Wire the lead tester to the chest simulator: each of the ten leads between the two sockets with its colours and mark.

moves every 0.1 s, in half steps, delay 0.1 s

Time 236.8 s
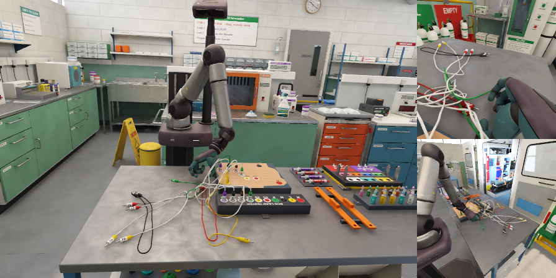C517 R499616493505585447401496485022t516521606i517573608m507543574r490540566l479539559e506490543

R498518490500464498500
R498518492500462500500
R498518490500466500500
R498516492500472500500
R498514492500482500500
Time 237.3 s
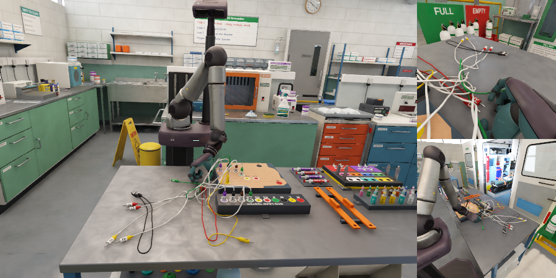C517 R500620490519585451409497459022t516521606i517573608m507543574r490540566l479539559e508492542

R498510494
R498504488
R500500480
R500500474
R500502472
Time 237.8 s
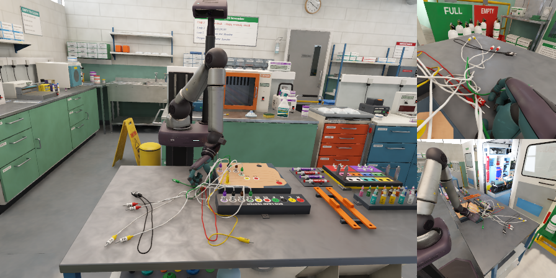C517 R500622487522585452411497454022t516521606i517573608m507543574r490540566l479539559e508494540

R500502474
R502504474
R500506480
Rt500499501
hold
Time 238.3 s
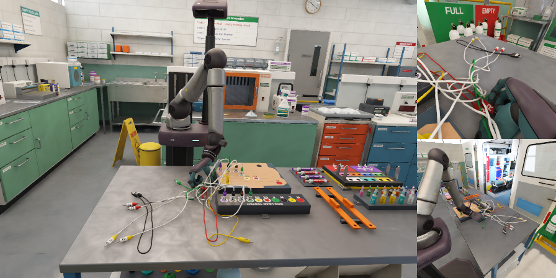C517 R501622482522585452411497454022t517521605i517573608m507543574r490540566l479539559e507495538

Rt500499502i500499500
Rt499499502
hold
Rt499499502
Rt499500502i500499500
R500504498t500505501i501495500
